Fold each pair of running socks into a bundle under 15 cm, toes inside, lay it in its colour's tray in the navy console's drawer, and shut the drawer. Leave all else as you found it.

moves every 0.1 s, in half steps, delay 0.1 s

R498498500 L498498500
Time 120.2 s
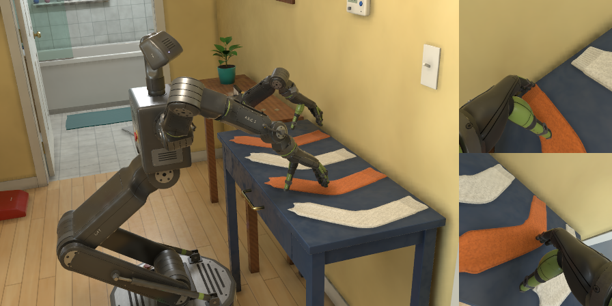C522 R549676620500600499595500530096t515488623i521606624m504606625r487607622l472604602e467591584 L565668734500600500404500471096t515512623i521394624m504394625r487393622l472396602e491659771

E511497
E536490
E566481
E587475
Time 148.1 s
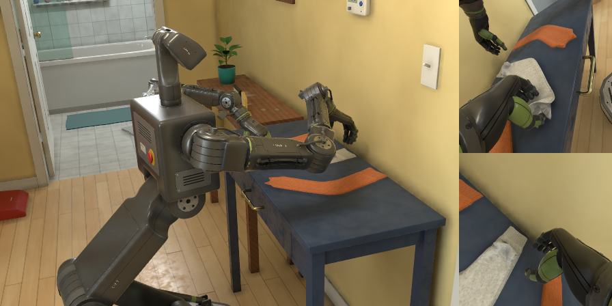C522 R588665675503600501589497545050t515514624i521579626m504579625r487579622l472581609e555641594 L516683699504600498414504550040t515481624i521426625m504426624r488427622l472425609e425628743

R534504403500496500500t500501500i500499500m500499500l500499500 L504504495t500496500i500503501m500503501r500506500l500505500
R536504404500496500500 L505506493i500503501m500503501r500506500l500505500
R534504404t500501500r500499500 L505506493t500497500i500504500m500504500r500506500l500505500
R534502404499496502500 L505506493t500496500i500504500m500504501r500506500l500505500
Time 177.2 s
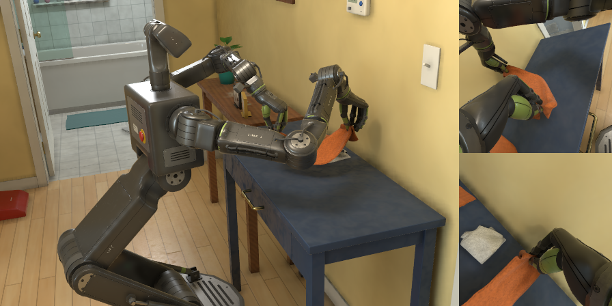C522 R592646666502600501584498554000t515539624i521552626m505549626r487547622l472549609e543635593 L529647663502600499408502540000t516463625i522450626m505453625r487454622l472451609e484603750

R448500589500502500500 L447502592500504500500e434510587
R450500585500504500500 L447502591
R448500589 L449500593
R449502591500502500500 L450502596499502502500
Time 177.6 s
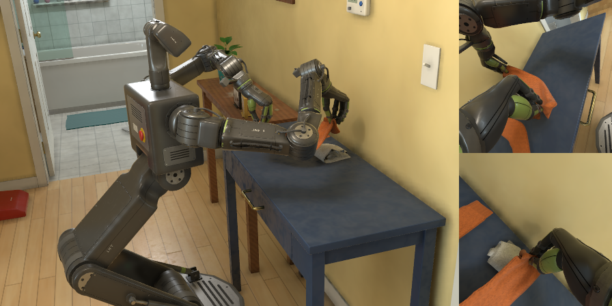C522 R581646686502600501585498552000t515539624i521552626m505549626r487547622l472549609e545635607 L518647684503600499409503542000t516463625i522450626m505453625r487454622l472451609e470606769

R454508591 L455508594
R459516589 L460518592502502501500
R471528586500502500500e490500572 L470528589502502501500
R480540585 L480540587
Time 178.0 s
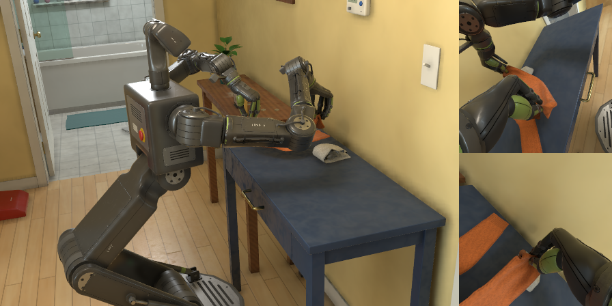C522 R571649708502600501586498551000t515539624i521552626m505549626r487547622l472549609e544635628 L508651707503600499410503543000t516463625i522450626m505453625r487454622l472451609e444614786

R488552582501500498500 L489552585
R493558582 L495560583e420534520
R497560577 L499562578
R499560574 L499560574
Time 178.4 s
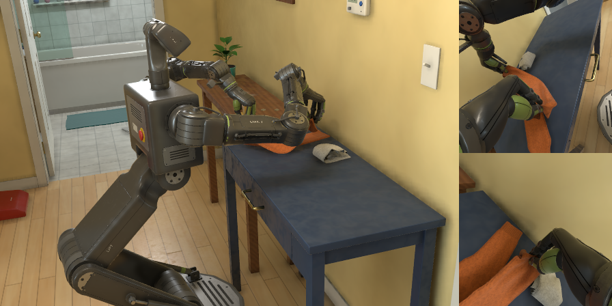C522 R569659724502600501586498550000t515539624i521552626m505549626r487547622l472549609e541637639 L506661724502600499410502544000t516463625i522450626m505453625r487454622l472451609e430621791

R499560567 L498558569
R498558560 L497556562
R498554549e474506545 L498552549
R501546538t506543475i496472486l500501500e481492538 L497546538t506453472i496527485r500499500
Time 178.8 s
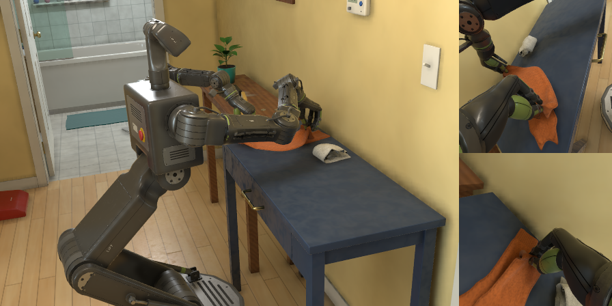C522 R569674741502600501586498550000t515539624i521552626m505549626r487547622l472549609e533641655 L505675741502600499410502544000t516463625i522450626m505453625r487454622l472451609e417627792

R511524524t504532483i498482491m500494495r500505500l499505501e488480528 L487526525t504464482i497518491m500504496r500495500l499495501
R521506516t502514494i499494496m499501498r500507500l500508500e490476524 L478508516t501481493i498506497m499498499r500494500l500494501
R526498511t500488500i500517500m499516500r499523502l500520500e490474524 L471500511t500508499i499485500m499484501r499482500l500483501
R524498510t500473501i500526500m500528501r500530501l500525500e488474528 L473498508t499526499i499473499m500473500r500475500l501473500
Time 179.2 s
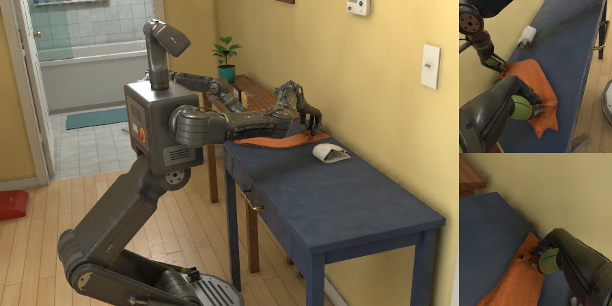C522 R571679747502600501586498550000t515539624i521553626m504551625r487551622l472553610e531637659 L503681746502600499410502544000t515463625i522448626m504451624r487450622l472447609e413628791

R515498506t500467500i499526498m501528499r500524500e491482516 L482498505t500531498i499472498m501472499l500476500
Rt500480500i499517499m501517500r501511498l500513500e496496505 Lt500520499i500480498m501481499r501489500
Rt500495499i500505499r501503498l501507499 Lt500505500i500494500m500492501r501492500l501494499
Rm500500501 Lt500498501
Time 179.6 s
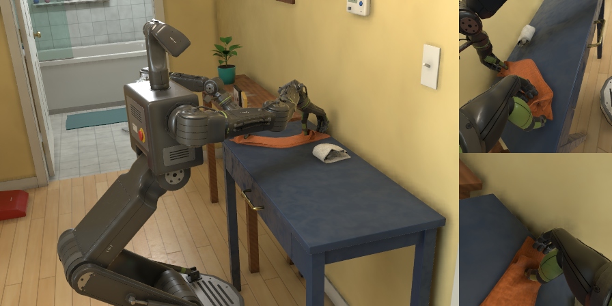C522 R575680749502600501586498550053t515512624i521579625m504580625r487579623l472577610e530634662 L499681748502600499410502544052t515488624i520420624m505422624r487426622l472421610e408628791

Rt500503500r500501500 Lr500495500
R499496497 Lm500501500l500499500
L500496496t500499500
L501496494
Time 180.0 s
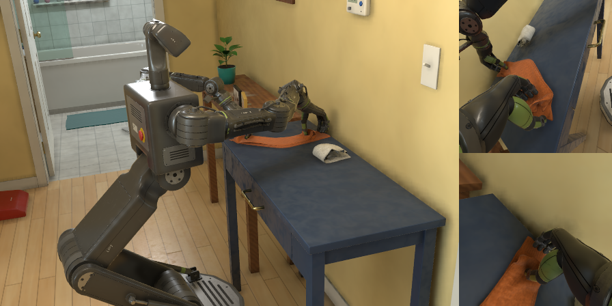C522 R575680748502600501586497550051t515514624i521580625m504580626r487580622l472582609e530634662 L499681748502600499410502544051t515486624i521420625m504420625r488420622l473418609e408628791

hold
L500498496
hold
hold
R499498497
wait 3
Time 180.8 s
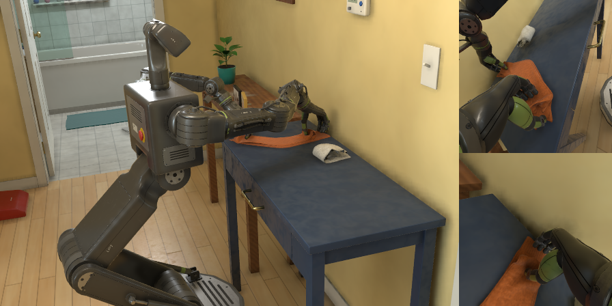C522 R575680749502600501586497550051t515514624i521580625m504580626r487580622l472582609e530634662 L500681747502600499410502544050t515486624i521420625m504421625r488420622l473418609e409628791

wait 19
R493466495e506472496 L499506497
R487436490e515446487 L499514497
R485426480501500498500e521444476 L499512497
R484438471501498498500t500501501r500497500l500497500e523464467 L499506497t500495500i500505500m500505500r500505500l500504500
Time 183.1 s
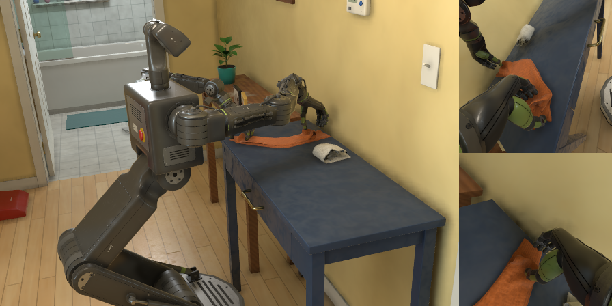C522 R573671747503600501586497550051t515514624i521580625m504580626r487580622l472582609e532628660 L500682747502600499410503544050t515486624i521420625m504421625r487420622l473418609e409628791

R486456446504496495500i500499501m500499500r500499500l500499500e539482430 L501506498500500500500
R488476418508494492500t500501500i500500501e552496396 L503506497t500495500r500505500l500504500
R487492399511492490500t500506499i500497500m500498499e552508376 L504506495t500496500i500505500m500505500r500505500l500504500
R486494396511490490500t500501500i500499500m500499500e539508375 L505506493t500496500i500505500r500505500l500504500
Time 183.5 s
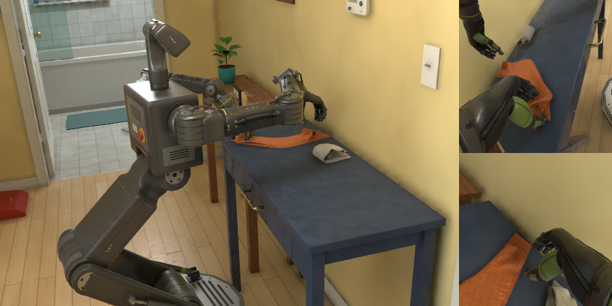C522 R570663732509599507584489554048t515516624i521579626m504579625r487579622l472580609e543624638 L501682747503600499410503544041t515482625i521425625m504426625r488426622l473423609e410629791

R485496393511490490500i500498500 L504506495t500496500i500504500m500504500r500505500l500504500
R485496393509490489500t500500501r500499500l500499500 L504506495t500495500i500504501m500504501r500505500l500504500
R485496393509490489500t500499500m500499500 L504506495t500495500i501504501m500504501r500505500l500504500
R485496393511490490500t500502500i500499500 L507506494t500495500i501504500m500504501r500505500l500505500
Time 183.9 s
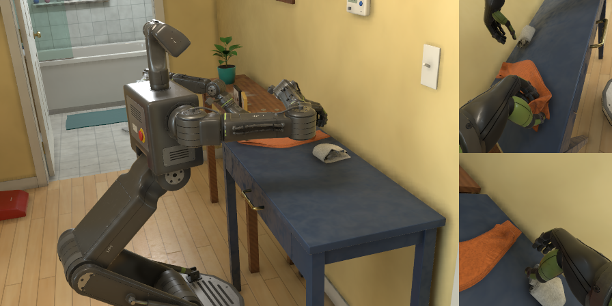C522 R567662710517597516578477558046t515517625i521577626m504578625r487578622l472580609e546626611 L502682746503600499410503544031t515478625i521432626m504432625r488432622l473428609e411629791

R486496391511492490500t500500499r500499500e482510372 L505506493t500495500i500506500m500504501r500505500l500505500
R488496392509492489500t500502500i500499500r500499500l500499500e471506372 L505506493t500495500i500505500m500504501r500505500l500505500
R487498394509490489500t500500499m500499500e458504371 L504506495t500494499i500504500m500504500r500505500l500505500
R485498393509490489500i500499500r500499500l500499500 L504506495t500494499i500505500m500504500r500505500l500505500
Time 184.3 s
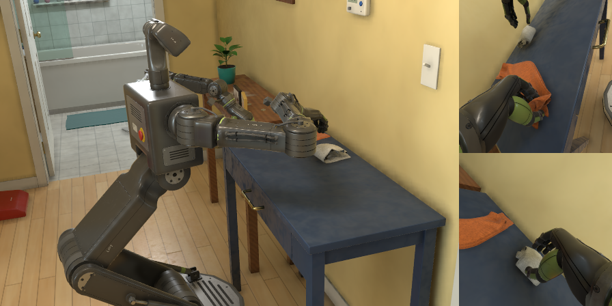C522 R564662690523594523572467560044t515518624i521577626m504577625r487577622l472579609e543628591 L504682745503600499410504544020t515473625i521439625m504439625r488438622l472433609e413629791

R485494393512490488500t500501500m500498500l500499500 L504506495t500495500m500504501r500505500l500505500
R487496394512490488500t500500501i500499500m499500500r500499500l500499500 L504506495t500496500i500503500r500505500l500505500
R487498394509492489500t500506500i500496500m500499500r500499500 Lt500496500i500503500m500503501r500505500l500505500
R487498394509492489500t500499500i500499500r500498500l500499500 Lt500495500i500503501m500503501r500505500l500506500
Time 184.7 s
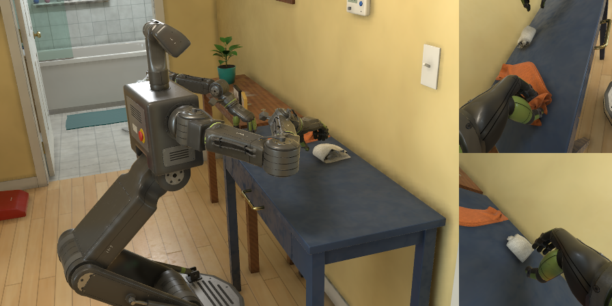C522 R561661665531589534563454562042t515519625i521575626m504576625r487576622l472578609e522628557 L505682745503600499410503544008t515468624i521445625m504445625r488445622l472440609e415629791

R487496394511490490500t500501500i500499500m500498500r500499500 Lt500495500m500503501r500506500l500506500
R487498394511490490500r500499500l500499500 Lt500494500i500504501m500504501r500506500l500506500
R487498394509492489500l500499500 Lt501492499i500505499m500505500r500505500l500506500
R486498396509492489500i500499500r500499500l500499500 Lt501491499i500506499m500503500l500505500
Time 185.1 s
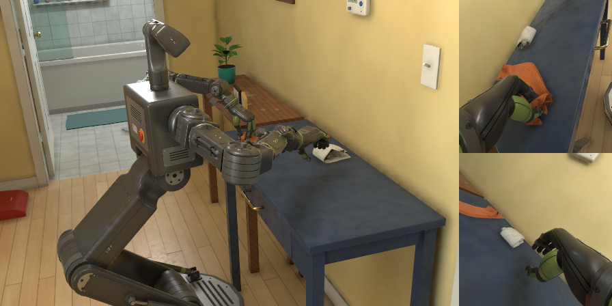C522 R558661642536583543555444562039t515520624i521574626m504574625r487575622l472577609e495622540 L505682744504600499410504544004t514467626i521448626m504448626r487451622l472448610e415629791

R486498396512490488500t500501500m500499500l500499500 Lt501486496i500507497m500503498
R487498405511490490500 Lt504469487i499516493m500507496
R491498441505494493500 Lt506455475i498524488m501512493
R497500481 L499504502t507452472i496527487m501514493
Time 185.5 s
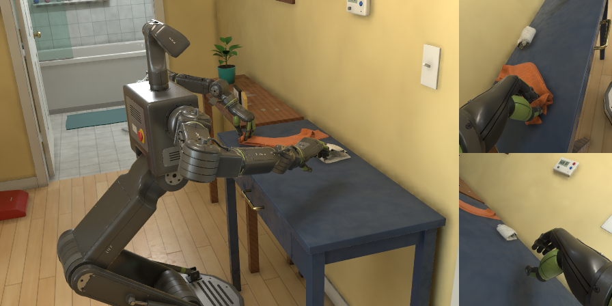C522 R556660624539577550547436561038t515520624i521573626m504573625r487574622l472576609e477617536 L505682744503600499410504544001t515465625i524449626m504449625r487453622l472451610e415629791

L504486502499494502500i493525487
L511462500499486502500i496527486
L522436499500480500500t508452472i496527486m500514493
L533418499500476500500i496528485e536468503
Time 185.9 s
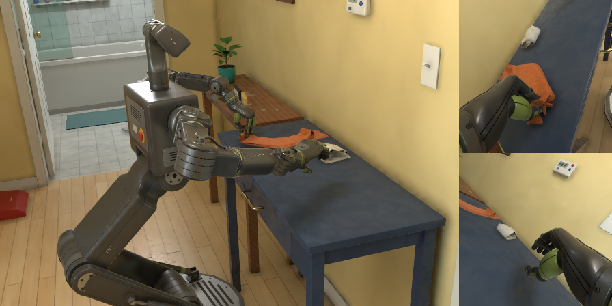C522 R556660623539577551546436561038t515520624i521573626m504573625r487574622l472576609e475616536 L506677744503600499407503537000t514464625i522449626m505450625r487453622l472451609e416628791

L544416499500474500500t508452471
L554420502500472500500m501514492
L563430501500472500500t507452471
L572438501500474500500
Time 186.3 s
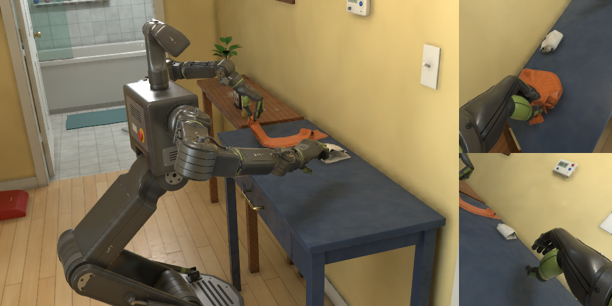C522 R556660623539577550547436561038t515520624i521573626m504573625r487574622l472576609e475616536 L518658744503600499401503516000t515463625i522448626m504451625r487453622l472451609e429621791

L581450500500474500500
L587464501500472500500
L591480501502472501500e586476468
L593496501502474501500e584480462
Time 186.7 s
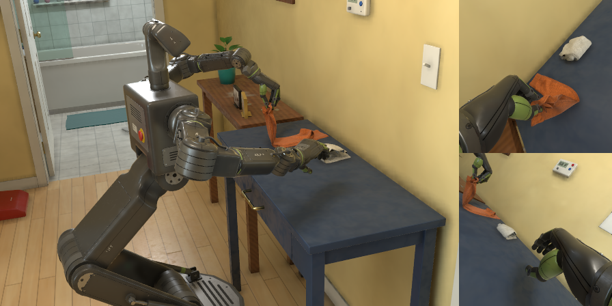C522 R556660623539577550547436561038t515520624i521573626m504573625r487574622l472576609e475616536 L534650744502600499400502498000t515463625i522449626m504451625r487453622l472451609e443617787

L590516500501474498500
L585534500501472498500
L578552501501472498500
L566564503501474498500
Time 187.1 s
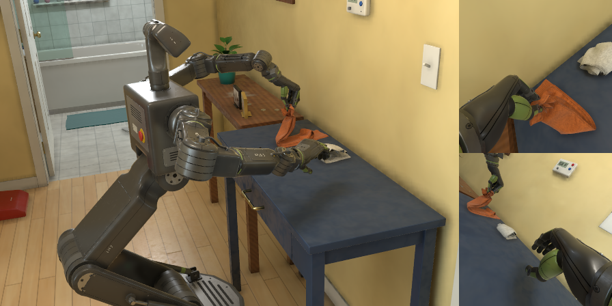C522 R556660623539577551547436561038t515520624i521573626m504573625r487574622l472576609e475616536 L556656743502600500403502476000t514463625i522449626m504451625r487453622l472451610e464616776

L553576503501474498500
L540582502500474500500e540530467
L526574500500478500500
L513556501501482498500
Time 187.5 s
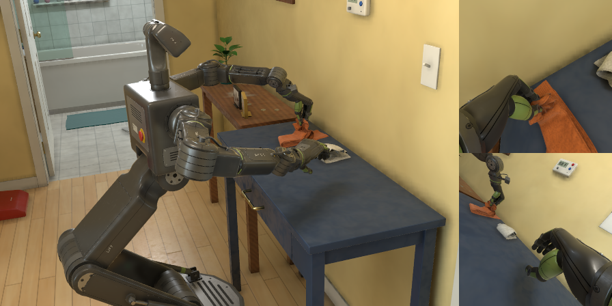C522 R556660623539577550547436561038t515520624i521573626m504573625r487574622l472576609e475616536 L565671743502600501408502460000t514463625i522449626m504451625r487453622l472451609e471621771

L502532501
hold
L497498501
hold
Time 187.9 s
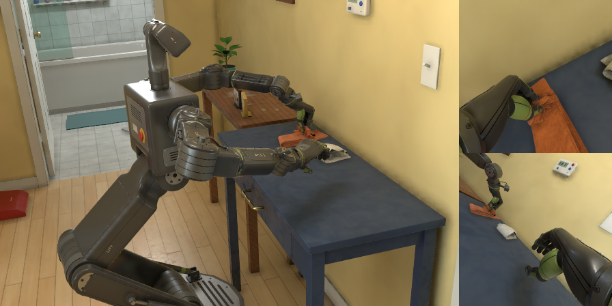C522 R556660623539577551547436561038t515520624i521573626m504573625r487574622l472576609e475616536 L566676743502600501411503455000t514463625i522449626m504451625r487453622l472451609e474625768

hold
hold
L498500504
R500498500
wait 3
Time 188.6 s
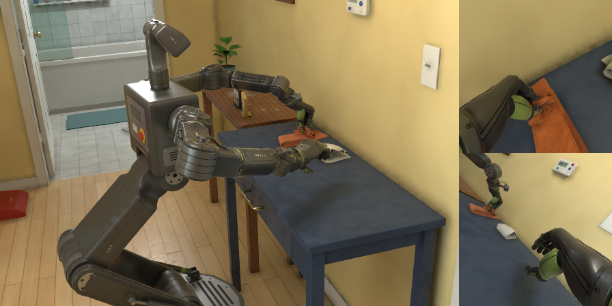C522 R556660623539577551547436561038t515520624i521573626m504573625r487574622l472576609e476616536 L566677744502600501411503455000t514463625i522449626m504451625r487453622l472451609e474625769

hold
L497496503t507457476i497524488m501510494r500498500l500498500
L497494501t504480490i499503498m500496498r500492500l498490501
L497494501t501508499i500483501m499481500r498473502l499478501
Lt501520500i499482500m499477501r499474500l500478500
Lt500526501i499478498m498479500r501481499l502482499
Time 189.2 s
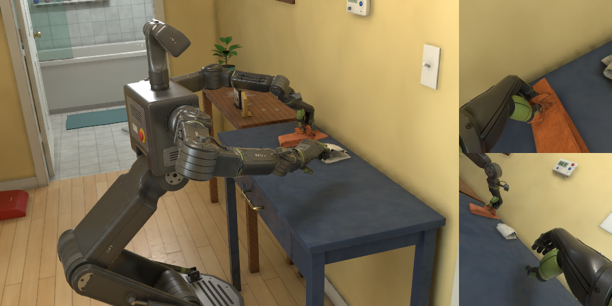C522 R556660623539577551547436561038t515520624i521573626m504573625r487574622l472576609e476616536 L566676744502600501411503455007t515462623i522440627m505440625r486437623l470436611e474625769

Lt500518500i499486498m499489499l502490499
Lt500506500i500494499m499496499l501495499
Lt500499500r500499500
L496494500
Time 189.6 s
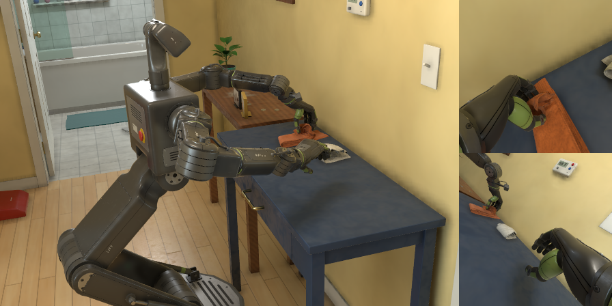C522 R556660623539577551547436561038t515520624i521573626m504573625r487574622l472576609e476616536 L566676744502600501411503455045t515484624i521424625m504424625r488425622l473423609e474625769

L485478494
L473460486t500500501r500499500l500499500
L462454481t500501500
L454460480t500504500i500497500m500497500r500496500l500496500
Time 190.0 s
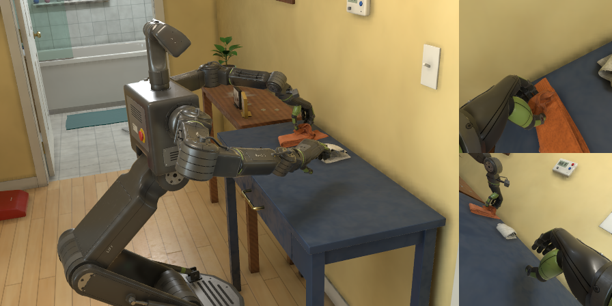C522 R557660623539577551547436561038t515520624i521573626m504573625r487574622l472576609e476616536 L562671742503600501411503455043t515482625i521424625m504424625r488424622l473422609e472623770

L442472477500504500500
L432484477499506502500t500505500i500494500m500495500r500495500l500495500e467482525
L423490475499506502500t500504500m500496500r500496500l500496500
L425494476499506502500
